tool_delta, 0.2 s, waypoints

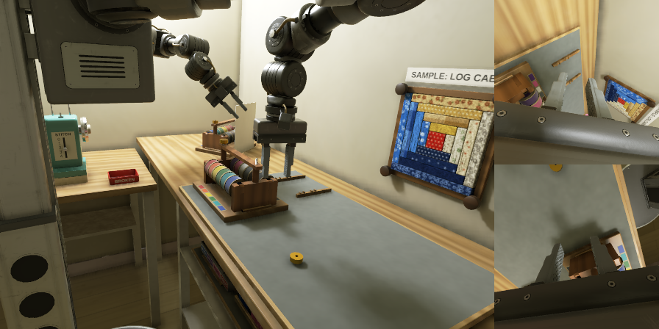R 78 231 671, 0 100 0, -97 0 -22, 42. L -18 157 1097, 71 71 1, 71 -71 3, 30. Base. Camera 1206, 1 31 95, 100 -4 0

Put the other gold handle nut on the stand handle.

R547494529500500482500 L499500500500500500500 B500500500
